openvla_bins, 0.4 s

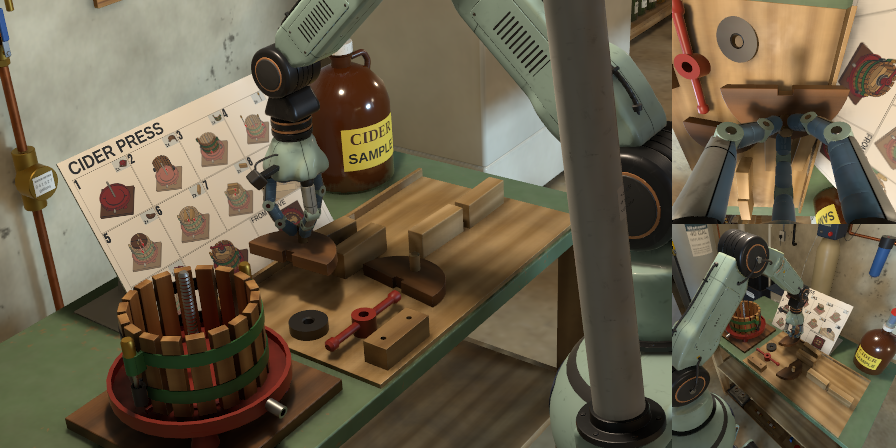R -52 3 1621, 7 88 46, -42 -39 82, 10, tips 0 -11 145, 12 6 146, -13 7 146. Base. Camera 865, -8 -88 -46

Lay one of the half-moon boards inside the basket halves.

101 94 71 123 80 103 0 128 130 128 127 127 127 130 127 126 128 128 128
